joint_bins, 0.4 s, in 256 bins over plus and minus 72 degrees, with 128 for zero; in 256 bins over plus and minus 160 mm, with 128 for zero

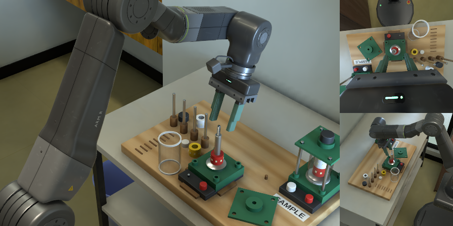R joints -7 42 67 2 90 6, 568 1 190, -32 0 -95, -1 100 0, 46. Torso joints 457. Base. Camera -182 -663 946, 53 60 -59, 75 -66 0

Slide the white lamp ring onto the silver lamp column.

121 137 119 128 115 135 106 128 128 128 128
